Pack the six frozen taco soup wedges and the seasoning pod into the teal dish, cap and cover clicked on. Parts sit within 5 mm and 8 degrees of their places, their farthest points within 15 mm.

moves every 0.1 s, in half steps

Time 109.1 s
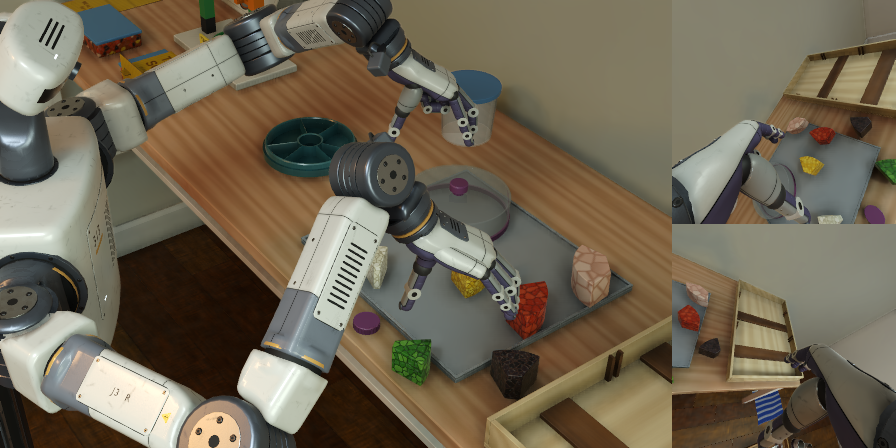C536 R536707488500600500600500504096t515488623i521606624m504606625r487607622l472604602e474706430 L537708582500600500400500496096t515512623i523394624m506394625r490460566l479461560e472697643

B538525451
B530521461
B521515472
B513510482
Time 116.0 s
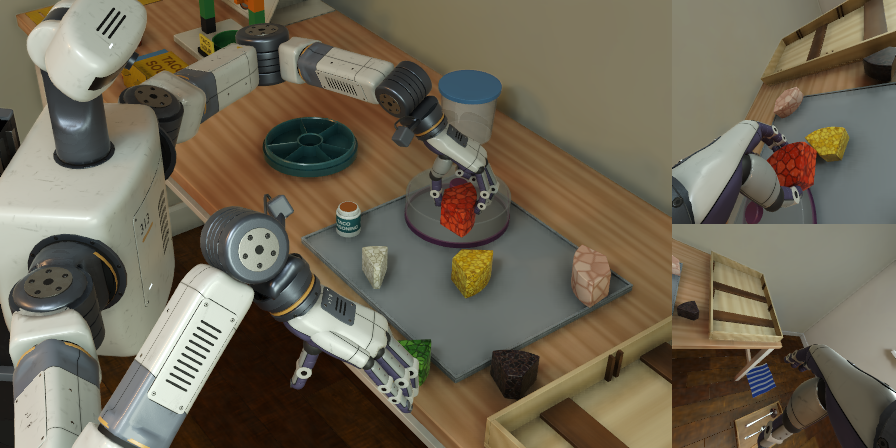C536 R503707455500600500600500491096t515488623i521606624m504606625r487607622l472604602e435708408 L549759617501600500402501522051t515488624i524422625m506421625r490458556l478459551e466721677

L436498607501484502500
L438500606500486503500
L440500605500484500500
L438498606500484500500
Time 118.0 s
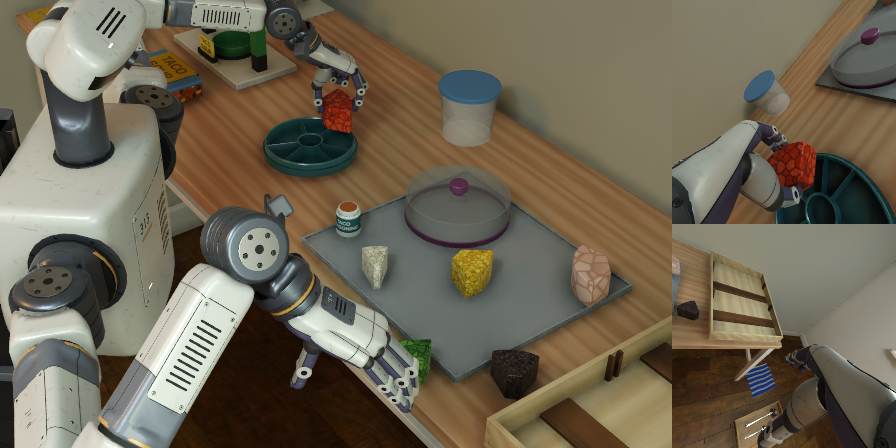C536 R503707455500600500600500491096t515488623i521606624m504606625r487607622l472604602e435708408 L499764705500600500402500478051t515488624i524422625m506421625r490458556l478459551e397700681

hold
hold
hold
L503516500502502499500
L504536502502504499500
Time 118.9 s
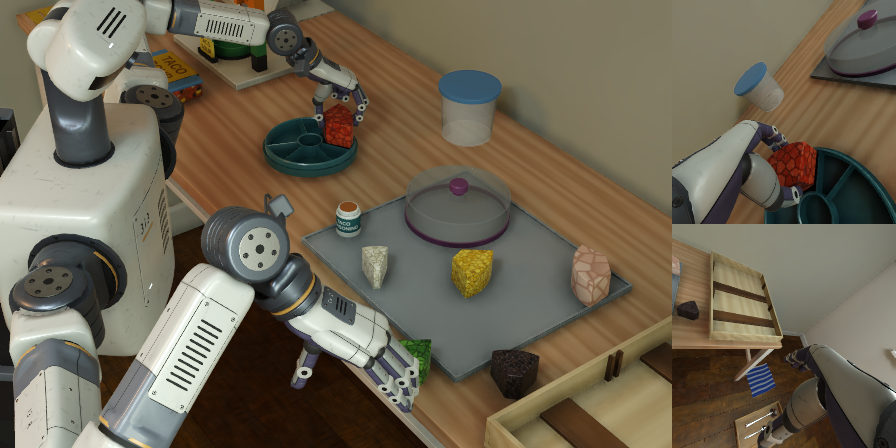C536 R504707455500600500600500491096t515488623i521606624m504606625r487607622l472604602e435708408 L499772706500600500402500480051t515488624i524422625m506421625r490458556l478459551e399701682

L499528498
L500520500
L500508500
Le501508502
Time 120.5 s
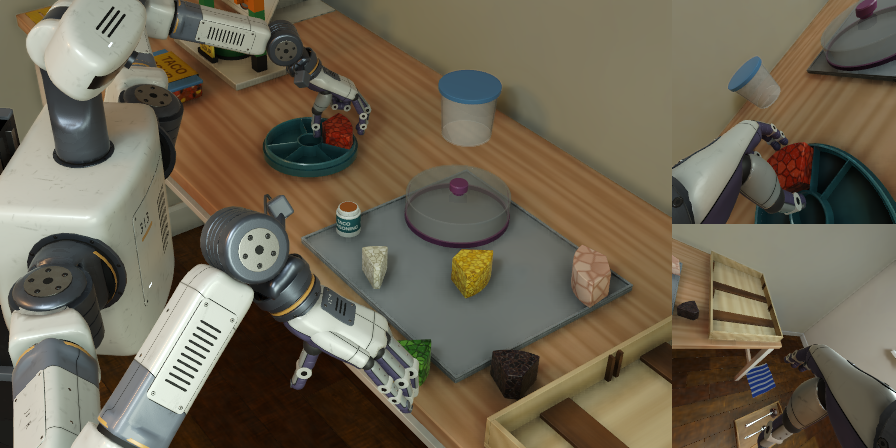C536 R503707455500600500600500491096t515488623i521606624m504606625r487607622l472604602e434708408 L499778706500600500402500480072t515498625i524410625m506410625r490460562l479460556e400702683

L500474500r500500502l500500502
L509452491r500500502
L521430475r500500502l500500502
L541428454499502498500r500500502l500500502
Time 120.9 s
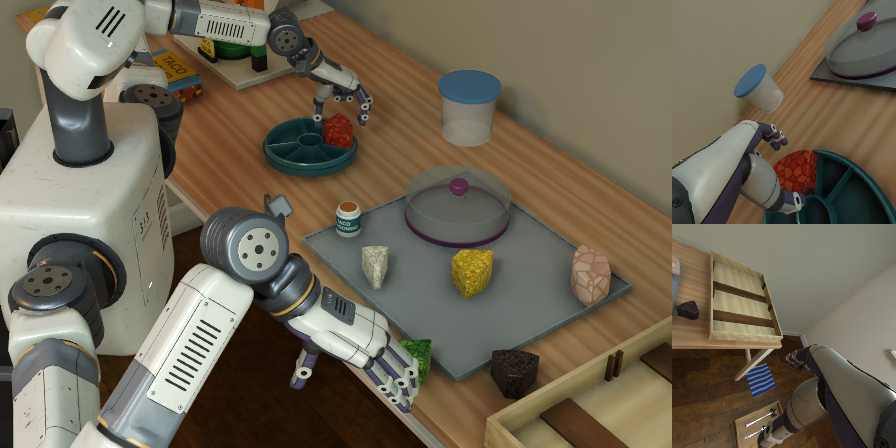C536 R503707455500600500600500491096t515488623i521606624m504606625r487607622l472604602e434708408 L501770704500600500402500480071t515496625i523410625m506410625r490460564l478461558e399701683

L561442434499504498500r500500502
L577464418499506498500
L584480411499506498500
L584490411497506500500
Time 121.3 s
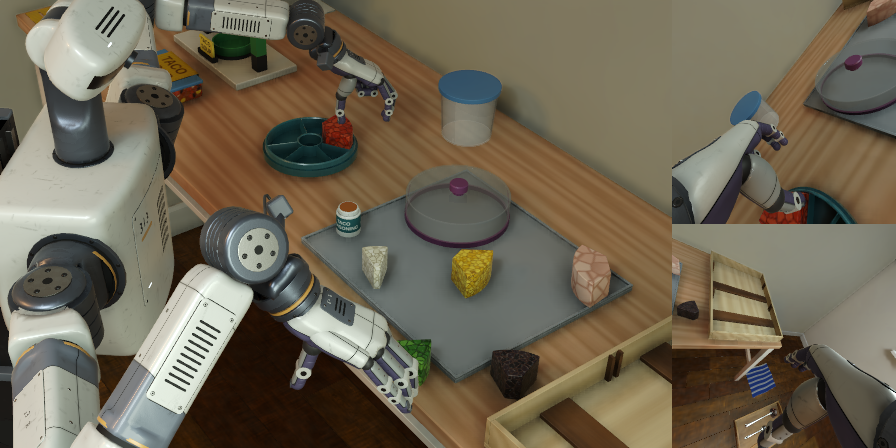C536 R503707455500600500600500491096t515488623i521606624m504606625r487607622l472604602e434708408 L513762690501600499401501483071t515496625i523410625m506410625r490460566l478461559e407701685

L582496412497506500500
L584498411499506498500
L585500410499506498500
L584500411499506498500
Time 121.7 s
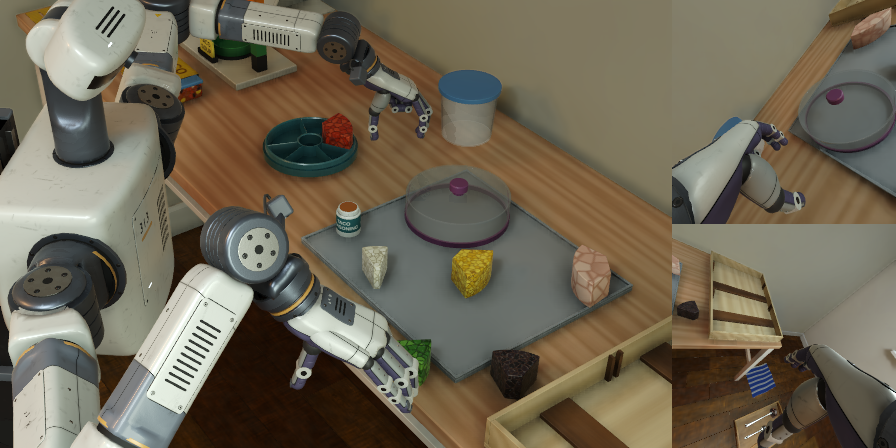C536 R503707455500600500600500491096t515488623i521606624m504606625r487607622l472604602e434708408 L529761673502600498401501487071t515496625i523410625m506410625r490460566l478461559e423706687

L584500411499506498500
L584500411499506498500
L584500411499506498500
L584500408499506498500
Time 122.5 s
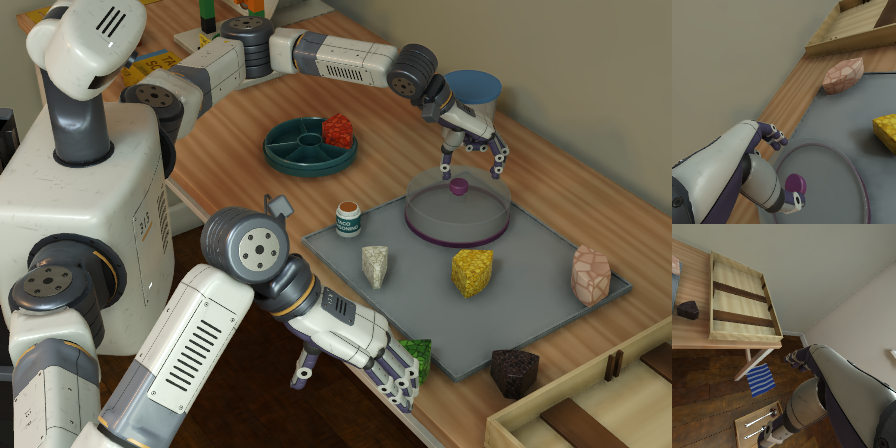C536 R503707455500600500600500491096t515488623i521606624m504606625r487607622l472604602e435708408 L560761639503600496400502494071t515496625i523410625m506410625r490460566l478461559e461720679

L583498409499506498500
L584500411499506498500
L584500411500506497500
L584500411499506498500
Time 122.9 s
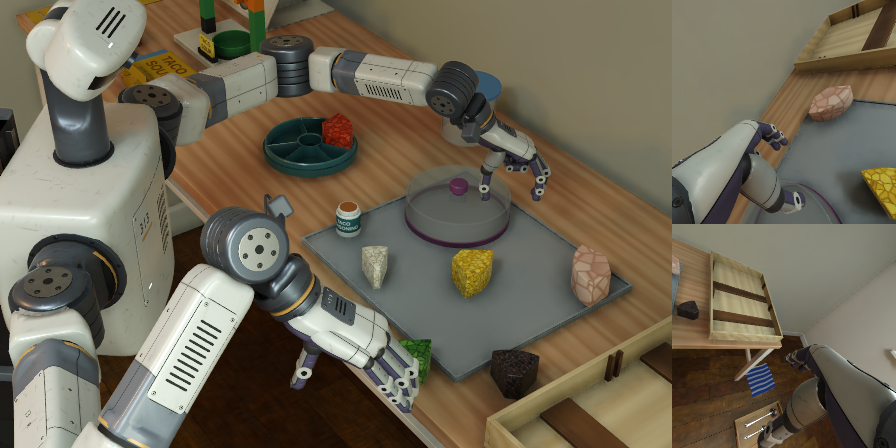C536 R503707455500600500600500491096t515488623i521606624m504606625r487607622l472604602e435708408 L573761624503600496400503497071t515496625i523410625m506410625r490460566l478461559e479723667

L583500409499506498500
L584502408499506498500e578502413
L583506409500506497500e573496409
L580508416499504496500
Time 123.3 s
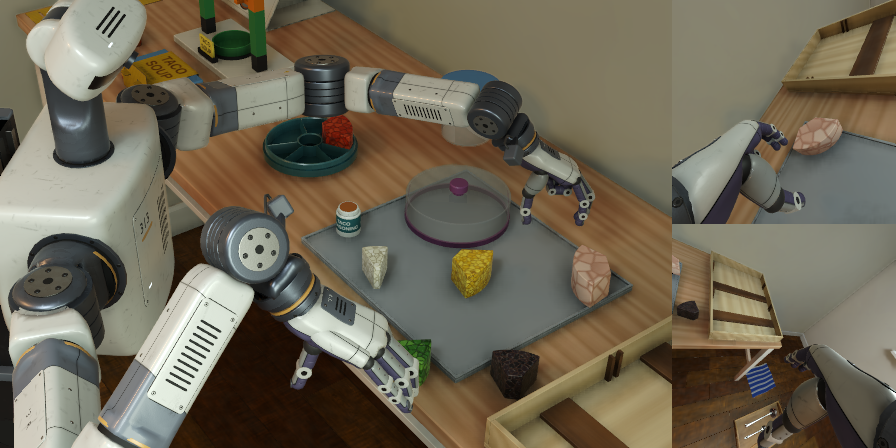C536 R503707455500600500600500491096t515488623i521606624m504606625r487607622l472604602e435708408 L591761605503600495400503502071t515496625i523410625m506410625r490460566l478461559e494724651

L571514424499504498500
L556518440499504498500
L538522460
L520520480
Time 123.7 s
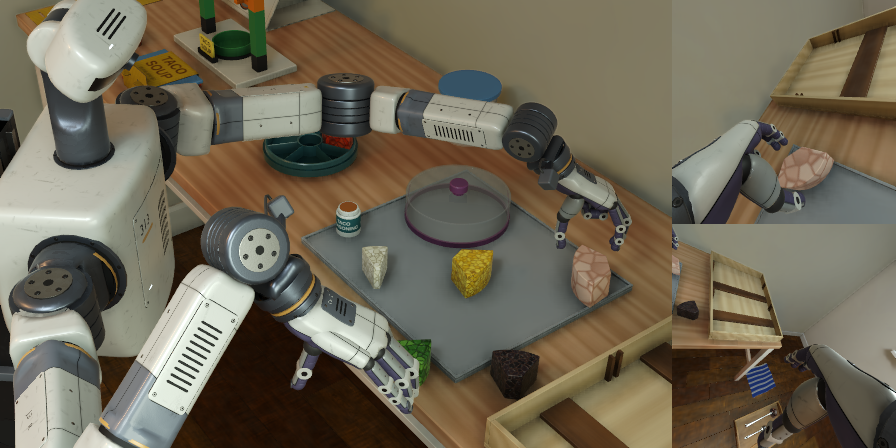C536 R504707455500600500600500491096t515488623i521606624m504606625r487607622l472604602e435708408 L602764593504600494400504504071t515496625i523410625m506410625r490460566l478461559e503724636

hold
hold
hold
hold
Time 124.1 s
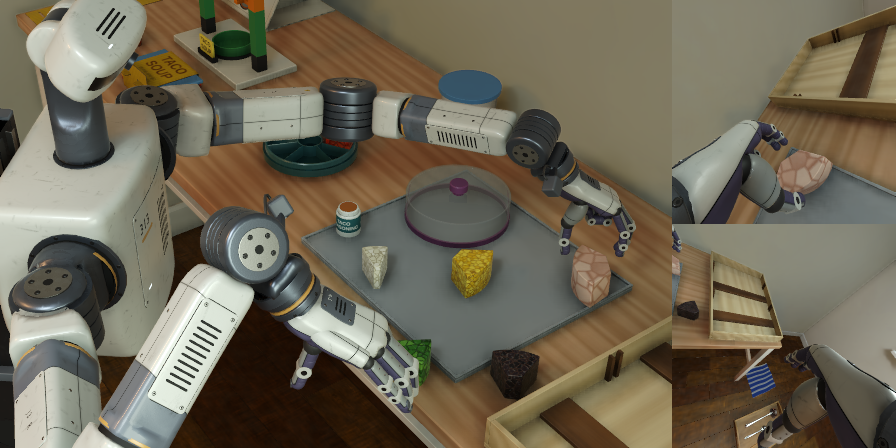C536 R503707455500600500600500491096t515488623i521606624m504606625r487607622l472604602e435708408 L603766592504600494400504504071t515496625i523410625m506410625r490460566l478461559e503725634

L502518499
L503536498
L503550498500498503500
L503548498
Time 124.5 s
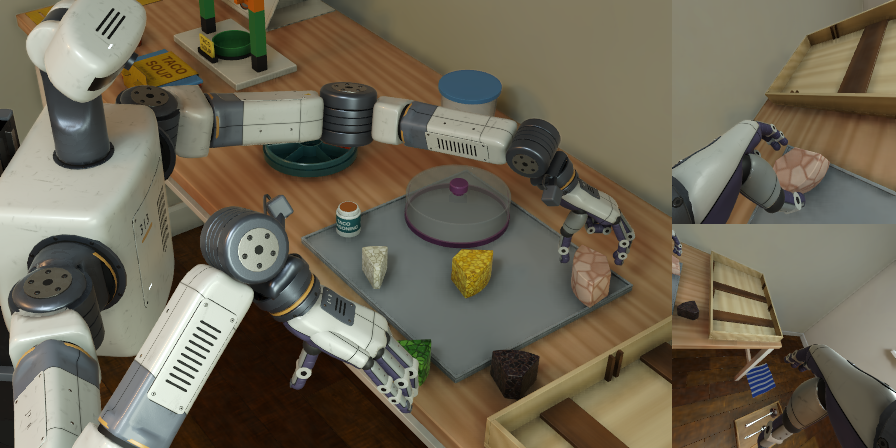C536 R503707455500600500600500491096t515488623i521606624m504606625r487607622l472604602e435708408 L603771592504600494400504504071t515496625i523410625m506410625r490460566l478461559e503727633

L502538499
L500524497
L502510499
hold
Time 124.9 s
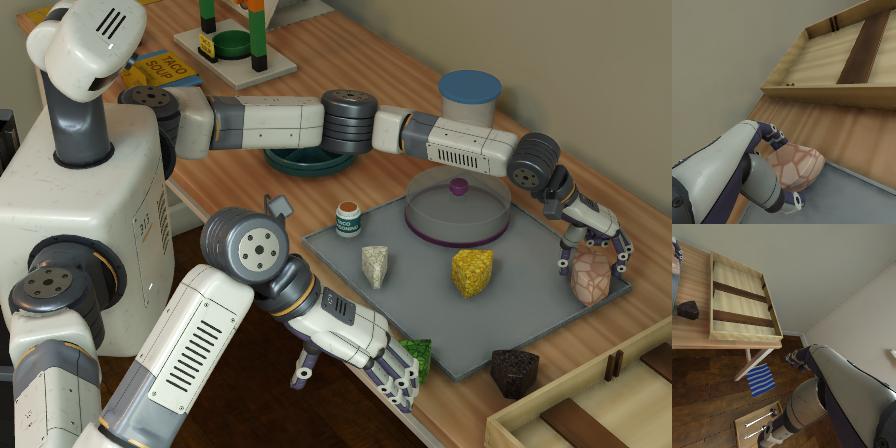C536 R503707455500600500600500491096t515488623i521606624m504606625r487607622l472604602e435708408 L604776592503600494400503503071t515496625i523410625m506410625r490460566l478461559e503730632

L500502500
hold
hold
Lt500496500i500505500m500505500
hold
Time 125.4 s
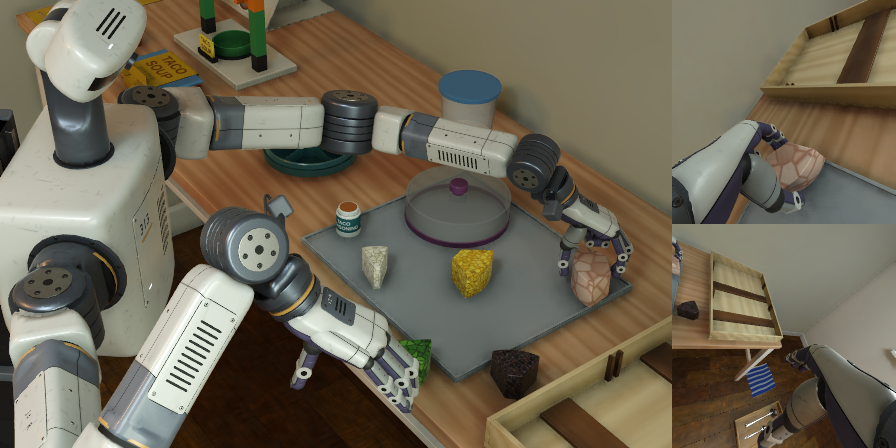C536 R503707455500600500600500491096t515488623i521606624m504606625r487607622l472604602e435708408 L604777592503600494400503503066t515494625i523413625m506412625r490460566l478461559e503730632

Lt500496500i500505500m500505500
Lt500496500i500505500m500505500
Lt500496500i500505500m500505500
Li500505500m500505500
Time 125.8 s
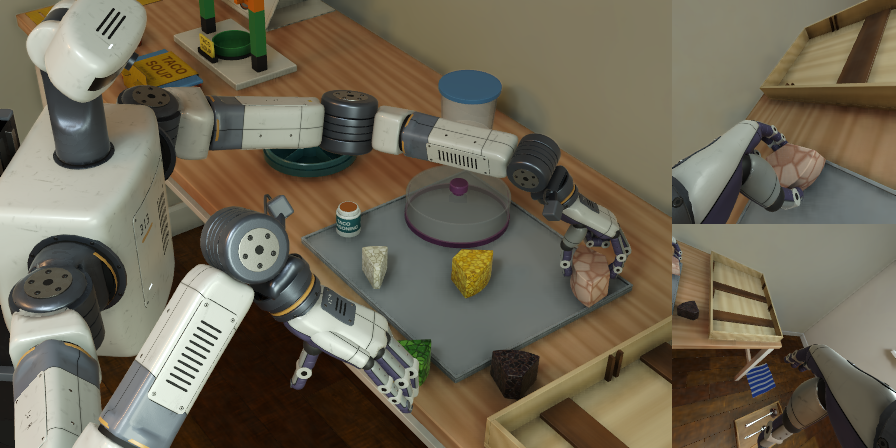C536 R503707455500600500600500491096t515488623i521606624m504606625r487607622l472604602e435708408 L604777592503600494400503503056t515490625i523419625m506418626r490460566l478461559e503730632

Lt500496500i500505500m500505500
Lt499500500i501500500m500501500
Lt500491499i500503500m500504499r500500499l501500499
Lt501482498i499507499m500507498r500500497l501500497
Lt502476496i499511498m500511497
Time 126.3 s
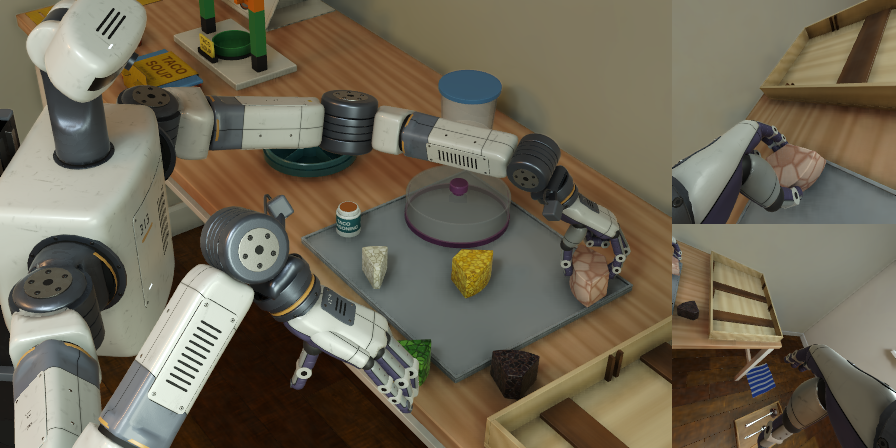C536 R503707455500600500600500491096t515488623i521606624m504606625r487607622l472604602e435708408 L604777592503600494400503503053t515489624i524420625m506420626r490460565l479461559e503730632

Lr500500497
L500488500t502476496i499513498m499513497r500500497l500500498
L500472500l500500498
L495442503r500500497l500499498
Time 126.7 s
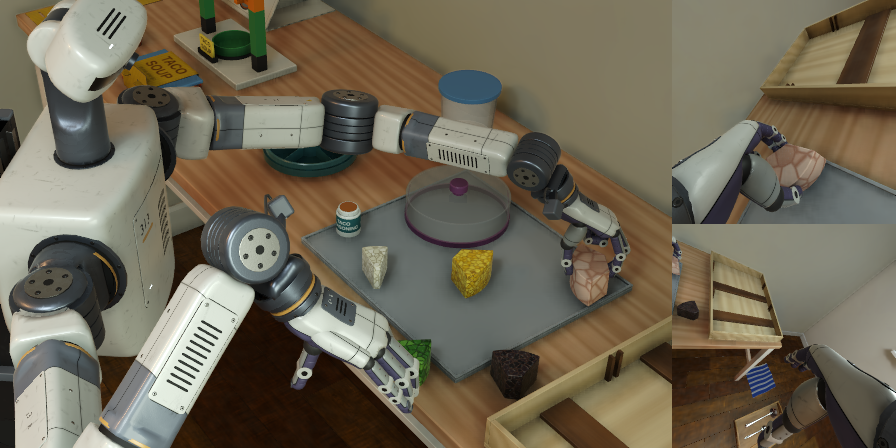C536 R504707455500600500600500491096t515488623i521606624m504606625r487607622l472604602e435708408 L604775592503600494400503503051t515488624i523421625m506421625r491460561l479460555e503729632

L485414513499502498500r500500497l500499498e493460532
L465400530502504499500
L441410552502506499500m500512497r499499498l500499498
L423434567501508502500
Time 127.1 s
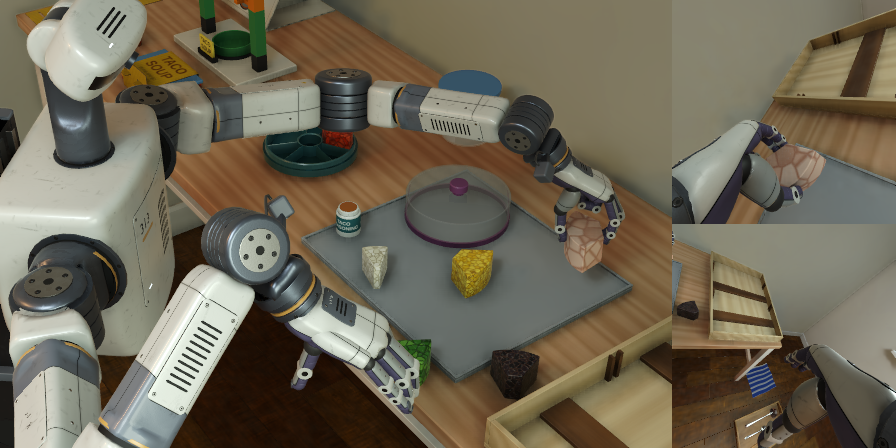C536 R504707455500600500600500491096t515488623i521606624m504606625r487607622l472604602e434708408 L598760596504600495400504506051t516488624i523421625m506421625r490460558l479459553e500723641

L412454580501510502500
L409474582501512502500r500499499l500499499
L404486583501512502500
L403494584500510503500
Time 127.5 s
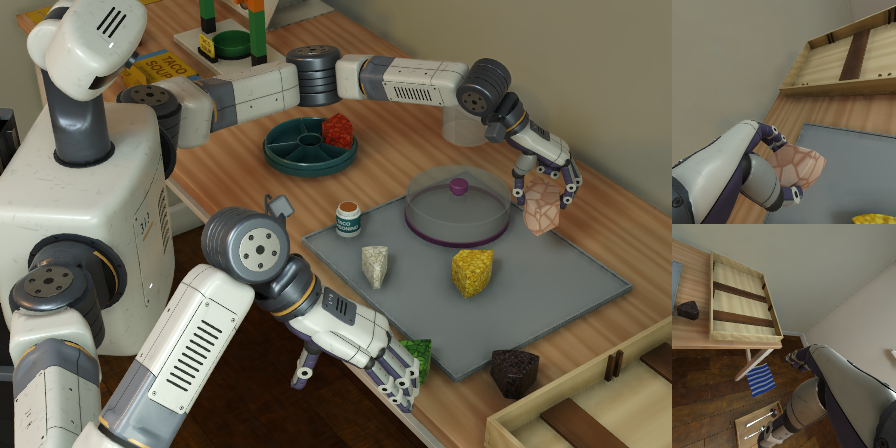C536 R504707455500600500600500491096t515488623i521606624m504606625r487607622l472604602e435708408 L582754611503600495401504512051t516488624i523421625m506421625r490459557l478458551e487722660

L404498586501510502500r500498499e406488585
L406500585501510502500
L404500586501510502500
L404498583500510500500
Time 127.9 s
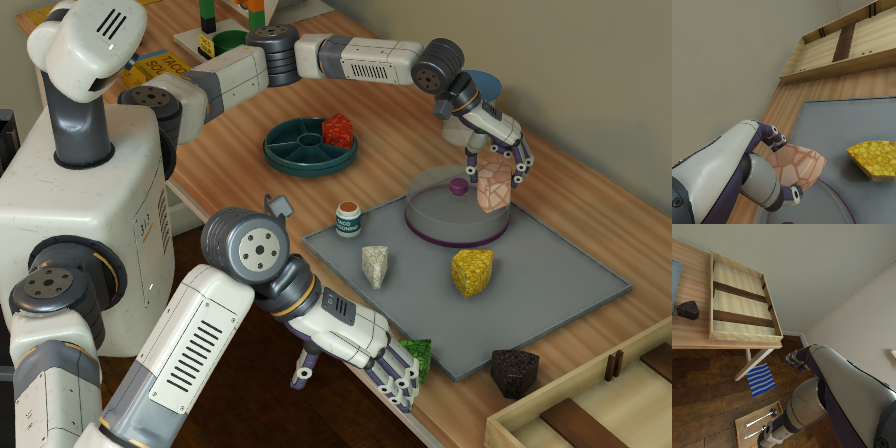C536 R504707455500600500600500491096t515488623i521606624m504606625r487607622l472604602e435708408 L564753627502600496402503518051t516488624i523421625m506421625r490457556l478458551e469720675

L404498583500512500500
L404498583501512502500
L407496583501510502500
L406498585501510502500
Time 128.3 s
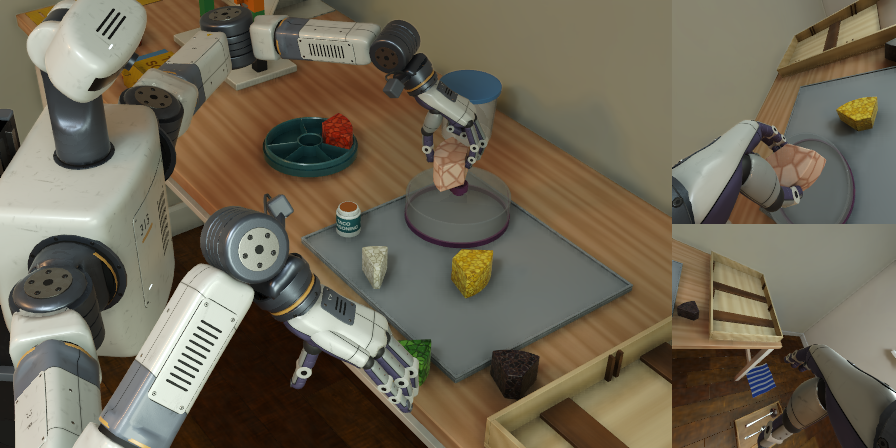C536 R503707455500600500600500491096t515488623i521606624m504606625r487607622l472604602e435708408 L547753643502600496403503525051t516488624i523421625m506421625r490457556l478458551e448716684

L404498586501510502500
L403498584501510502500
L404498583501510502500
L404498583501510502500
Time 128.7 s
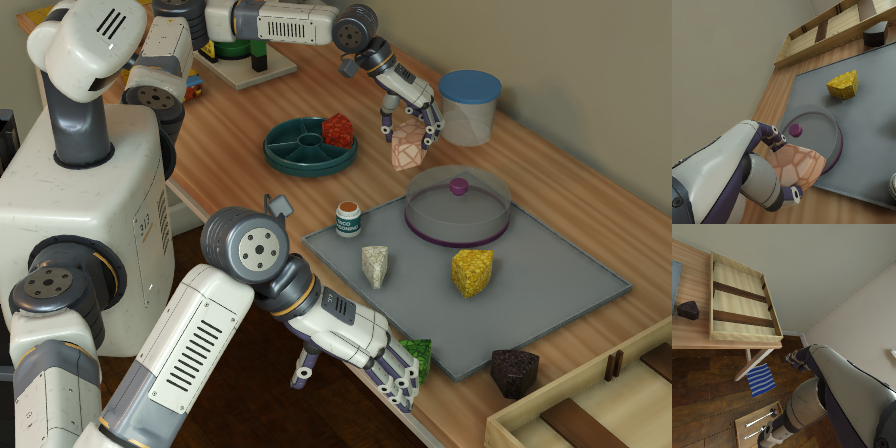C536 R503707455500600500600500491096t515488623i521606624m504606625r487607622l472604602e435708408 L531753657501600497405502531051t516488624i523421625m506421625r490457556l478458551e426708687

L406498585501510502500e403472491
L407498583502510499500e409480486
L406498585502512499500e412492484
L404498583503512500500
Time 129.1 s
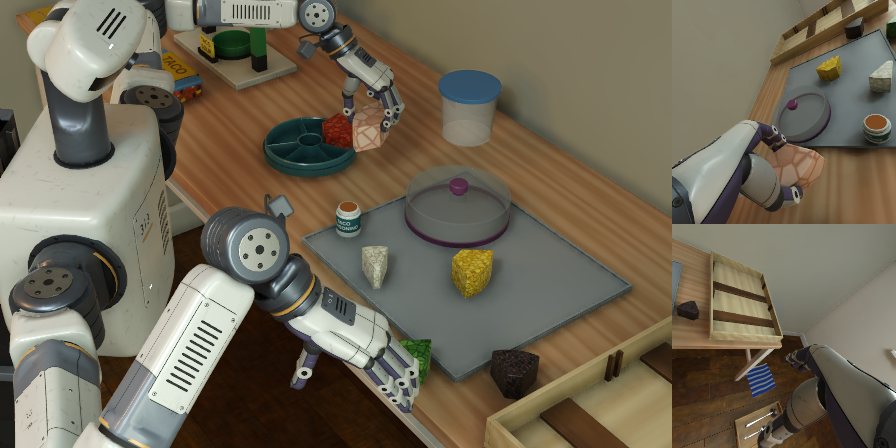C536 R504707455500600500600500491096t515488623i521606624m504606625r487607622l472604602e435708408 L512753675502600498407502538051t516488624i523421625m506421625r490457556l478458551e408704685

L403498584501510502500
L404500583501510502500t500476496
L406502585501510502500
L406504582503512500500
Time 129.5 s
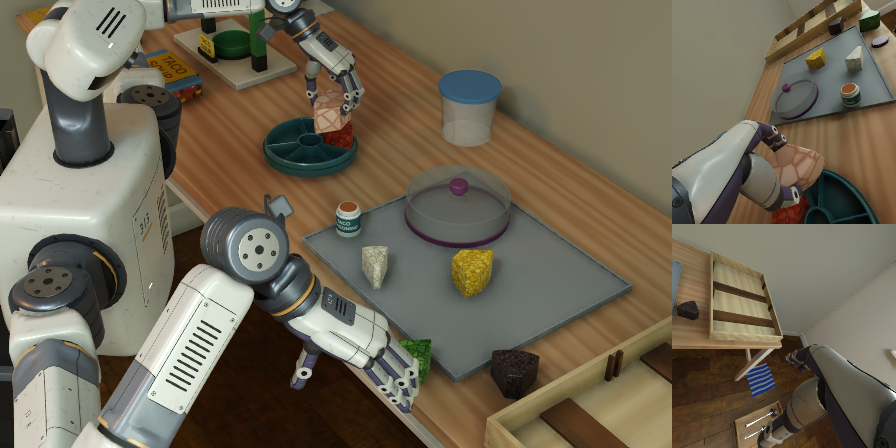C536 R503707455500600500600500491096t515488623i521606624m504606625r487607622l472604602e435708408 L494754691501600498410502544051t515488624i523421625m506421625r490457556l478458551e395704681

L406510582503510500500
L413520577501510502500
L423532567501508502500
L443540551501506502500
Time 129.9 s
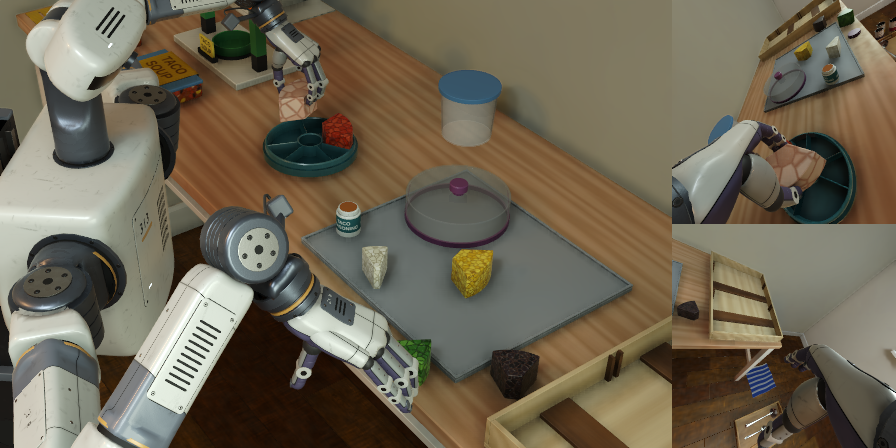C536 R503707455500600500600500491096t515488623i521606624m504606625r487607622l472604602e435708408 L477757705501600499413501550051t515488624i523422625m506421625r490457556l478458551e389706679

L465540530
L487528512500502500500
L497514502
hold
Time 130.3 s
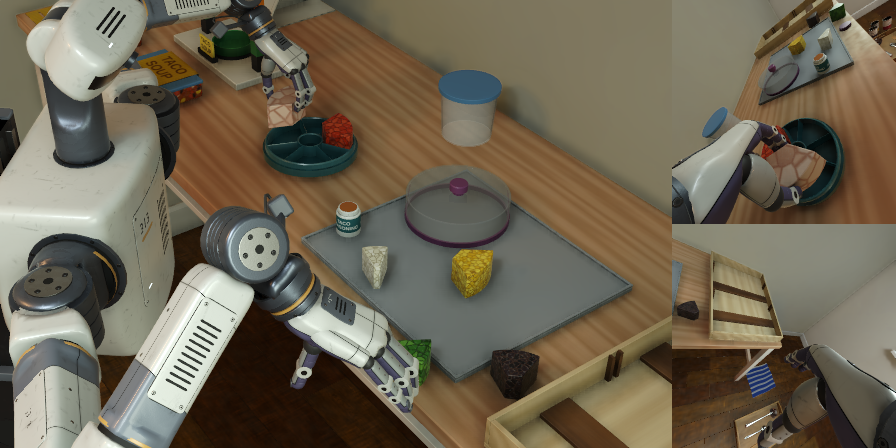C536 R503707455500600500600500491096t515488623i521606624m504606625r487607622l472604602e435708408 L473764709501600499414501551051t515488624i523422625m506421625r490457556l478458551e388708679

Lt502475496
hold
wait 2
L497518500
L497538500500498500500
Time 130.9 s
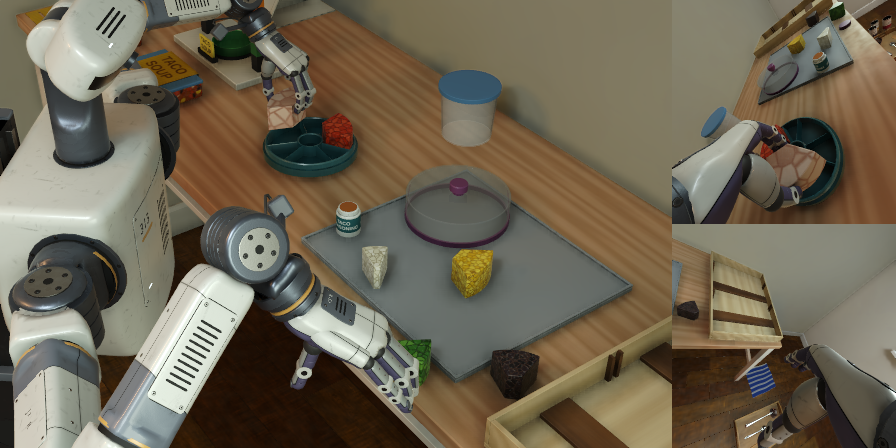C536 R503707455500600500600500491096t515488623i521606624m504606625r487607622l472604602e435708408 L473766709501600499414501551051t515488624i523422625m506421625r490457556l478458551e388708679

L497550500
L500546500
L500540500
L500534500
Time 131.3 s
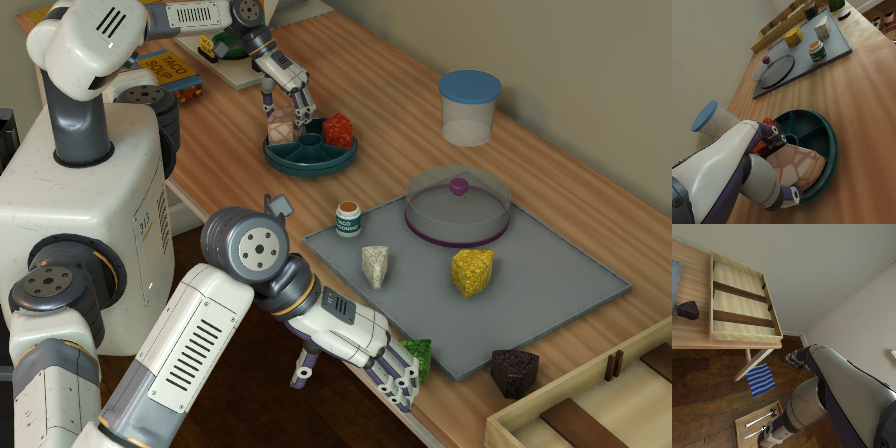C536 R503707455500600500600500491096t515488623i521606624m504606625r487607622l472604602e435708408 L472774710501600499414501550051t515488624i523422625m506421625r490457556l478458551e388711679

L499528498
L499520498
hold
hold
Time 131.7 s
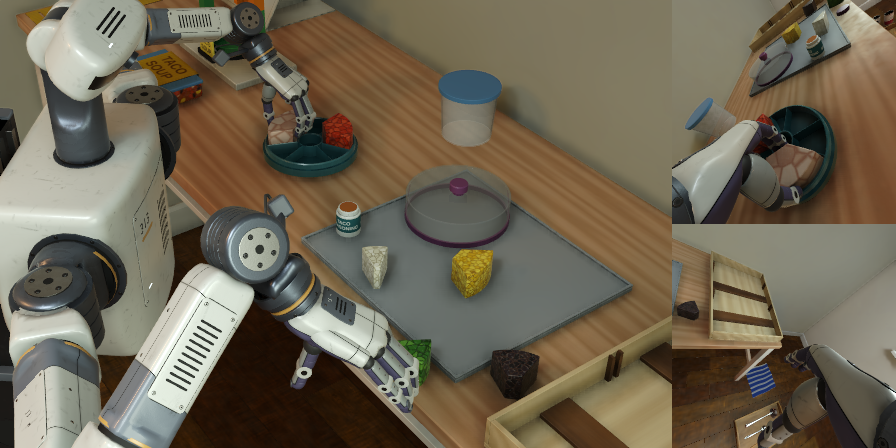C536 R503707455500600500600500491096t515488623i521606624m504606625r487607622l472604602e435708408 L472778709501600499414501550051t515488624i523422625m506421625r490457556l478458551e389712679

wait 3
L500500500t501487499i499506500m500506499
Lt499500500i500501500m500501500
Lt500502500i500498500m500498500
Lt500504500i500496500m500496500
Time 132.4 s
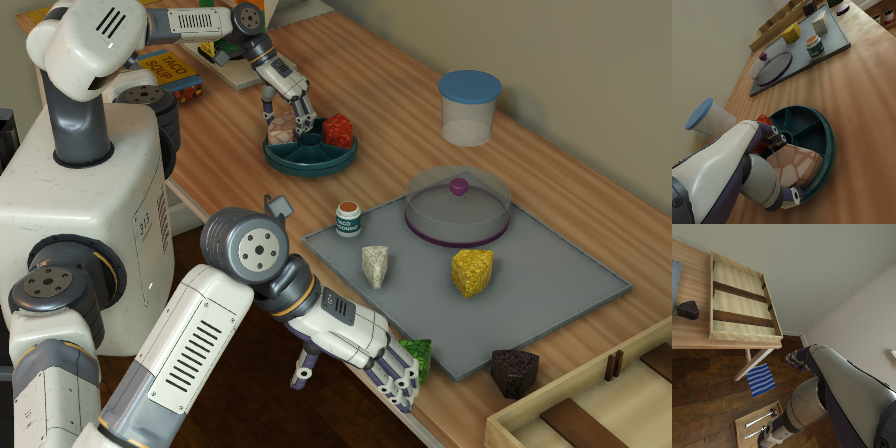C536 R503707455500600500600500491096t515488623i521606624m504606625r487607622l472604602e435708408 L473778709501600499414501550055t515490625i523420625m506420626r490457556l478458551e389712679

Lt500509500i500490500m500490500r500501502l500501501
Lt500507500i500490500m500491500r500503503l501503503
Li500494500r500501505l500501503
Lt500501500m500499500r500501503l501501505
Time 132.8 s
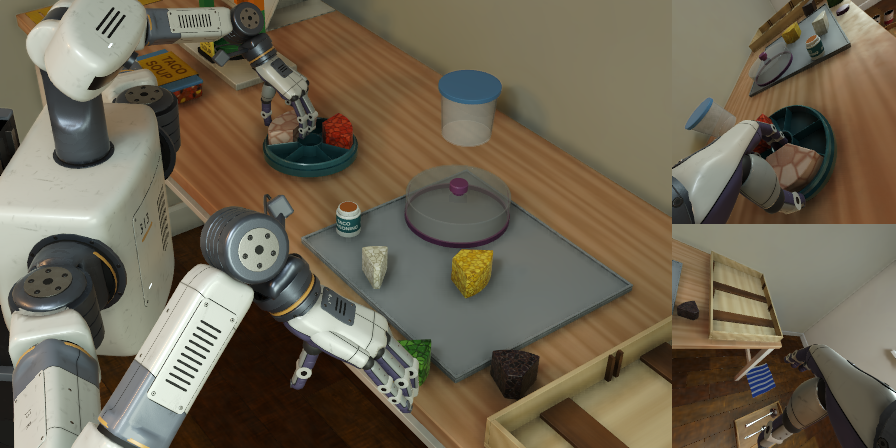C536 R503707455500600500600500491096t515488623i521606624m504606625r487607622l472604602e435708408 L472778709501600499414501550072t515497625i523410625m506410626r490459559l478460554e389712679

L500492500t500499500r500500502
L500474500t500499500r500500502l501501504
L508458484500494500500r500500502
L525450455500484500500r500500502
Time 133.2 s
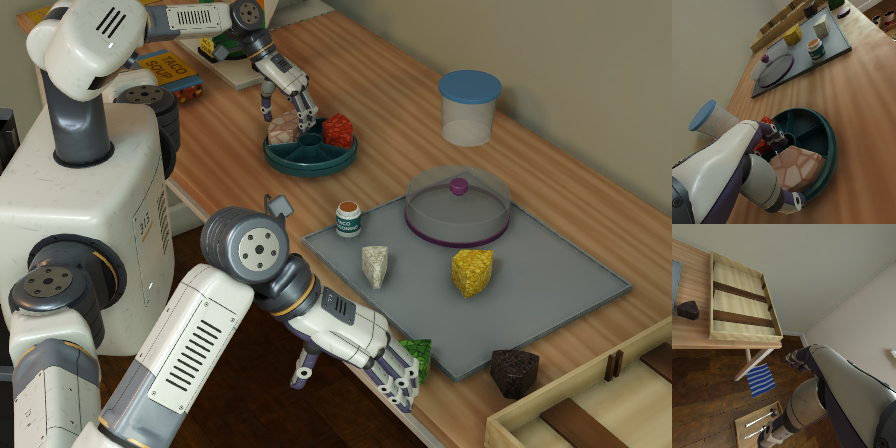C536 R503707455500600500600500491096t515488623i521606624m504606625r487607622l472604602e435708408 L473774709501600499413501549071t515496625i523410625m506410626r490459562l479461558e388711679

L541456424498476501500r500500502l500500501
L553470403497470502500r500500502
L558484392497466502500r500500502
L560494391496464501500
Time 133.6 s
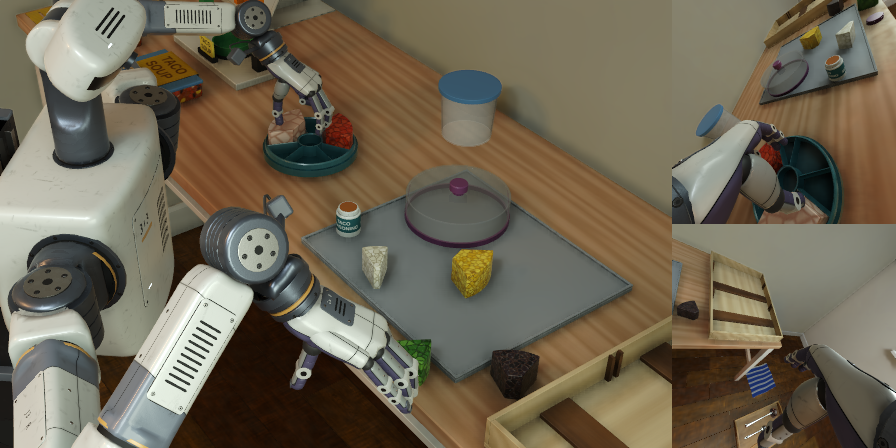C536 R503707455500600500600500491096t515488623i521606624m504606625r487607622l472604602e435708408 L482768693500600498406500533071t515496625i523410625m506410626r490459565l479461559e385704677

L558498392496464501500
L561500393496464501500
L559500394496466501500
L556500396494468499500e563448512
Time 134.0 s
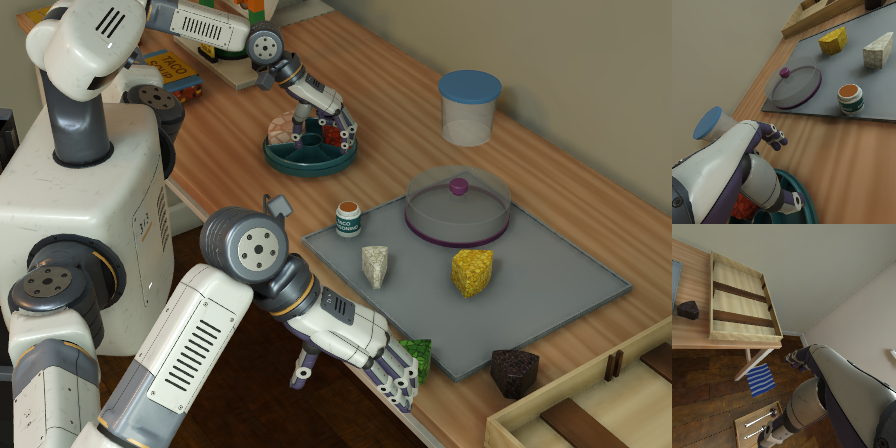C536 R503707455500600500600500491096t515488623i521606624m504606625r487607622l472604602e435708408 L492768673499600496401500511071t515496625i523410625m506410626r490459565l479461559e392691678

L554502397494468499500e557490521
L554502397494466499500e563530529
L558500395496464498500e576558537
L560498395496462498500
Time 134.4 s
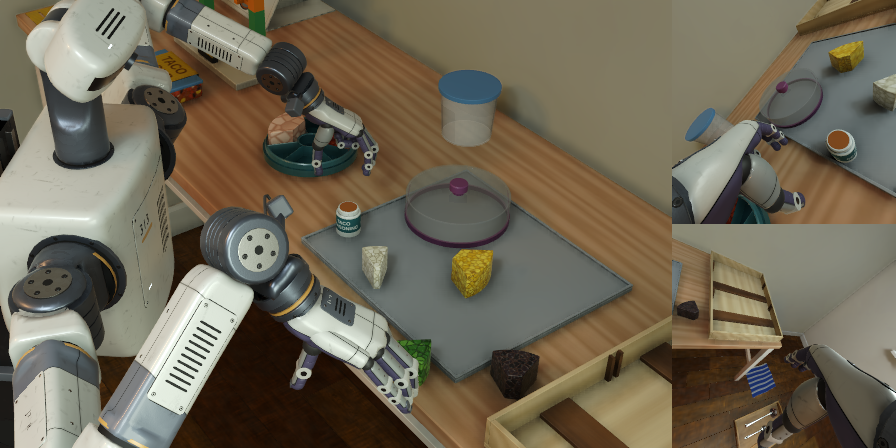C536 R503707455500600500600500491096t515488623i521606624m504606625r487607622l472604602e435708408 L502768653500600493400500490071t515496625i523410625m506410626r490459565l479461559e404694683

L562498394496462498500
L564498393496462498500
L561498393496464498500
L560500391496464498500
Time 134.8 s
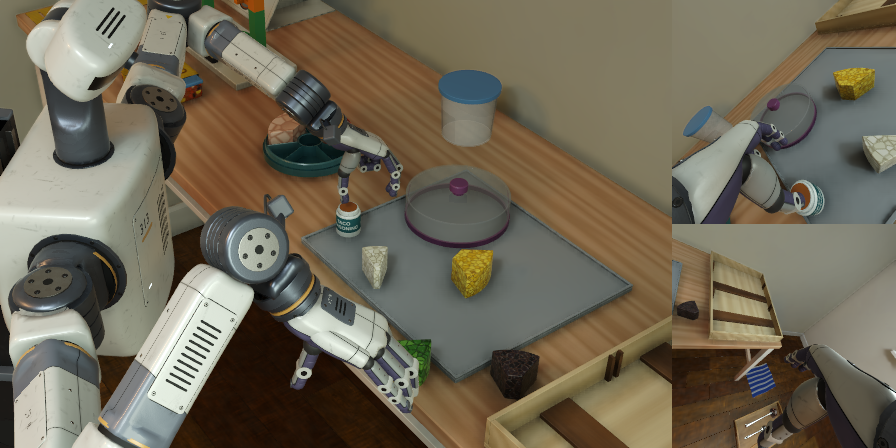C536 R503707455500600500600500491096t515488623i521606624m504606625r487607622l472604602e435708408 L512768635503600492405501470071t515496625i523410625m506410626r490459565l479461559e429708687

L559502389496464498500
L560502391497464500500e681582444
L559500389497464500500e676570423
L560500388497464500500e668556402
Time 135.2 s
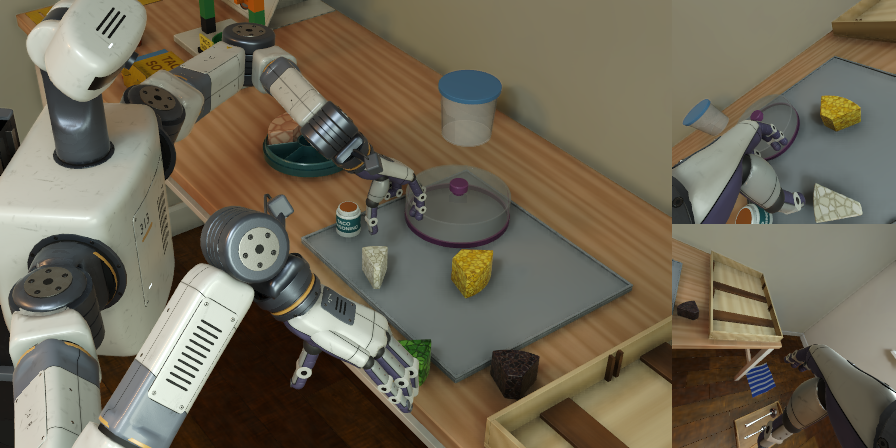C536 R503707455500600500600500491096t515488623i521606624m504606625r487607622l472604602e435708408 L523768615507599490414501449071t515496625i523410625m506410626r490459565l479461559e462724678

L559500389499466498500
L559502389499466498500e633536383
L557500388498466497500e621506377
L557502388496464498500e610472375
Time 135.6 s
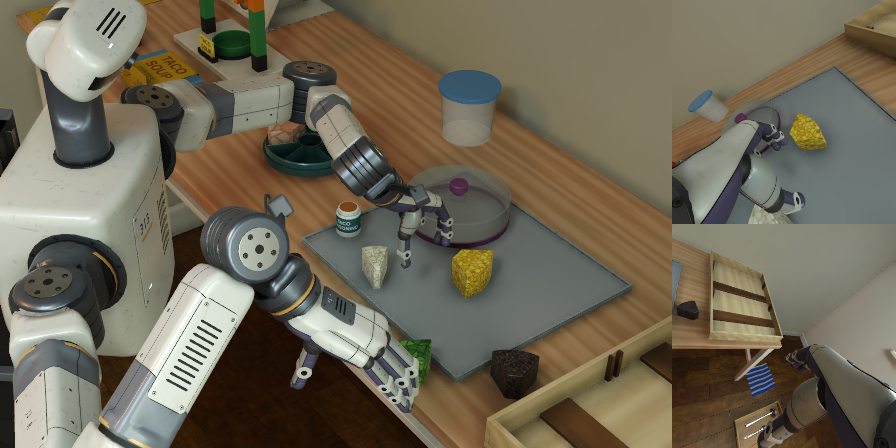C536 R503706455500600500600500491096t515488623i521606624m504606625r487607622l472604602e435708408 L536768591510599490430500429071t515496625i523410625m506410626r490459565l479461559e488731656

L557500391498466497500e596452373
L559500389498464497500e583444369
L557500391498466497500e568440368
L559500389498464497500e557434359
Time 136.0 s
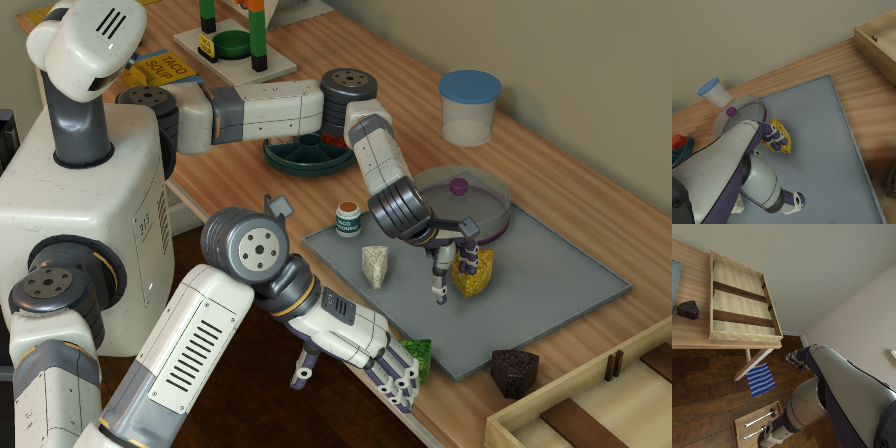C536 R503707455500600500600500491096t515488623i521606624m504606625r487607622l472604602e435708408 L547768571514599492448500414071t515496625i523410625m506410626r490459565l479461559e504721632

Re497498500 L559500389498466497500e541436355
Re497498500 L560500388497464495500e528448347
L558500392498466494500e514474347
L553504403499468496500e501500354
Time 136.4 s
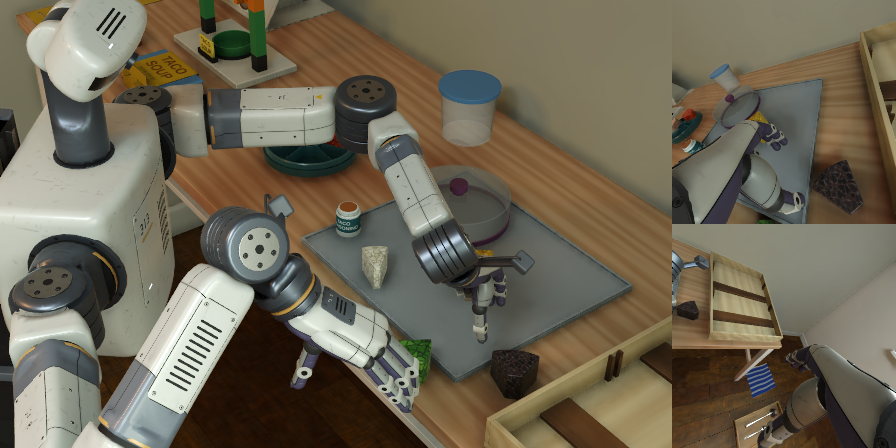C536 R503707455500600500600500491096t515488623i521606624m504606625r487607622l472604602e435708408 L558768550518598494469500405071t515496625i523410625m506410626r490459565l479461559e510712604

L546508416498474497500
L533512440499480498500
L520512463499488498500
L510508483
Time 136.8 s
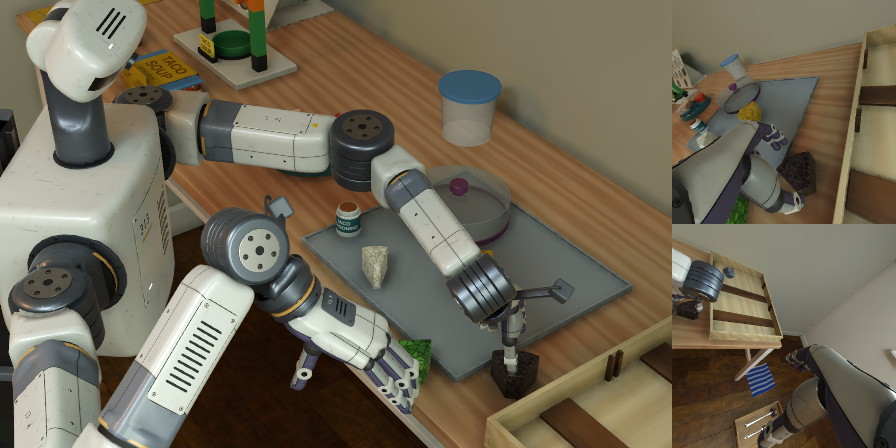C536 R504707455500600500600500491096t515488623i521606624m504606625r487607622l472604602e435708408 L564769538520598497482500402071t515496625i523410625m506410626r490459565l479461559e508714583

hold
hold
hold
L502516503
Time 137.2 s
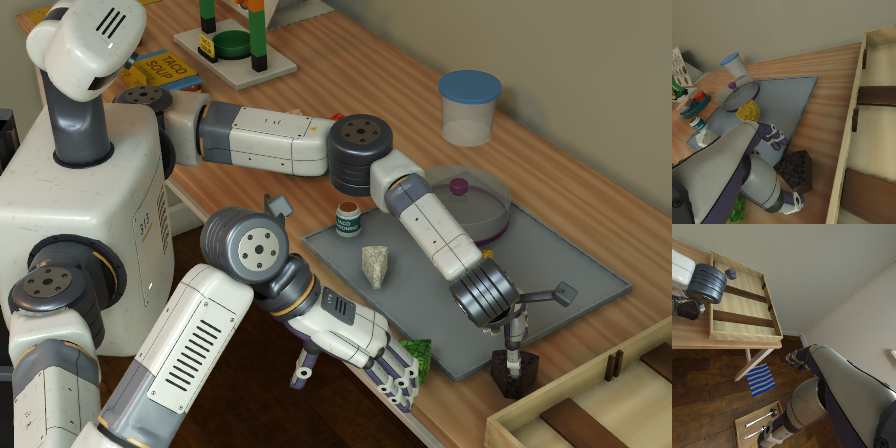C536 R503707455500600500600500491096t515488623i521606624m504606625r487607622l472604602e435708408 L565770536520598497484500401071t515496625i523410625m506410626r490459565l479461559e508715582

L505532507
L505546507
L503546505
L500536500
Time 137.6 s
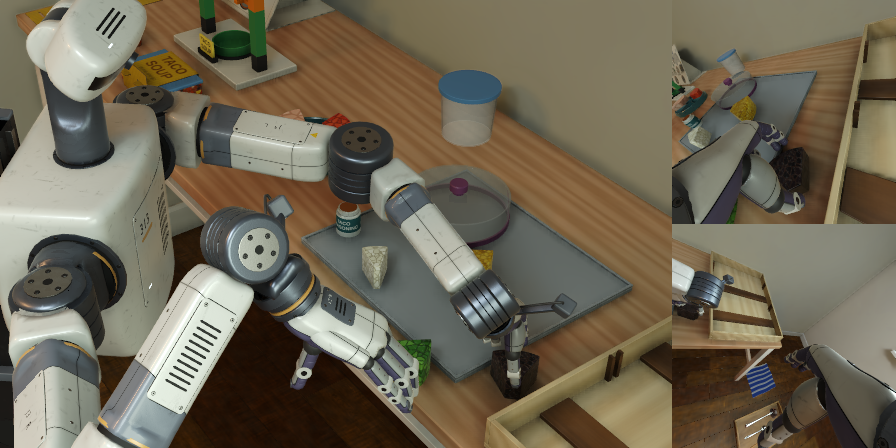C536 R503707455500600500600500491096t515488623i521606624m504606625r487607622l472604602e435708408 L566776537520598497484500401071t515496625i523410625m506410626r490459565l479461559e508719582

L499524498
hold
hold
hold
Lt500496500i500505500m500505500
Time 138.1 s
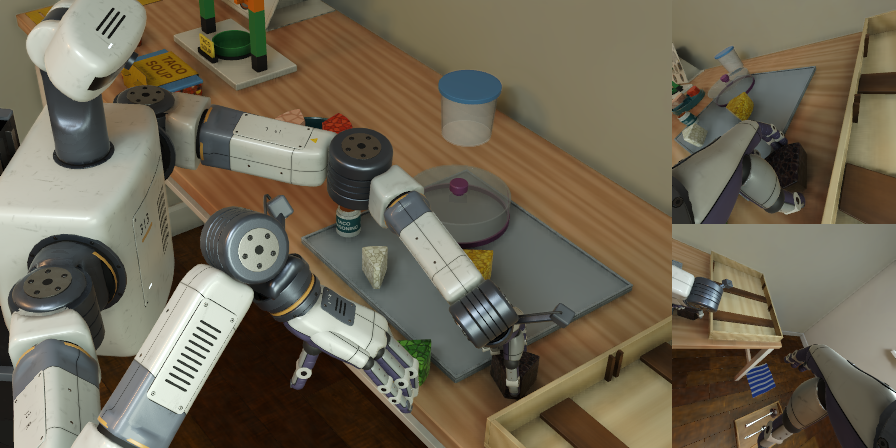C536 R503707455500600500600500491096t515488623i521606624m504606625r487607622l472604602e435708408 L566780537520598497483500401071t515496625i523410625m506410626r490459565l479461559e507720582

hold
Lt500496500i500505500m500505500
Lt500496500i500505500m500505500
Lt500496500i500505500m500505500
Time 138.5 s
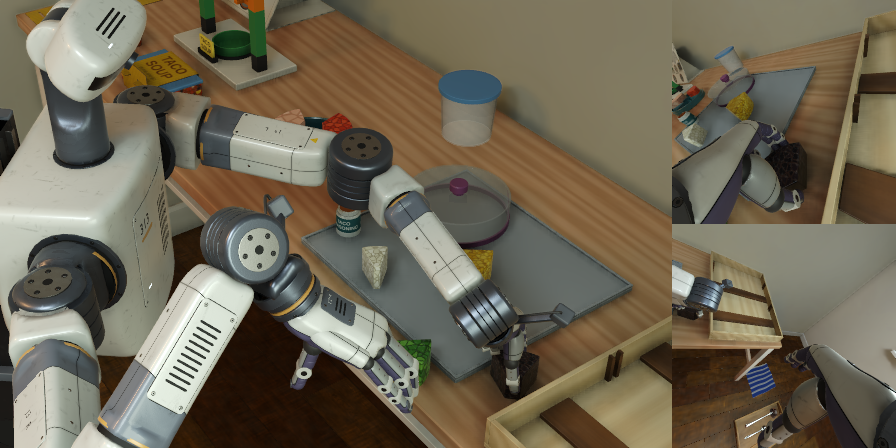C536 R503707455500600500600500491096t515488623i521606624m504606625r487607622l472604602e435708408 L566780537520598497483500401060t515492625i523416625m506417626r490459565l479461559e507720582

Lt500496500i500505500m500505500
Lt500496500i500505500m500506500
Lt500501500i500505500m500501500
Lt500496500i500501500m500502499
Lt501486499i500504499m500506498r500500498l500500498
Lt501477497i499508499m500510497r500500497
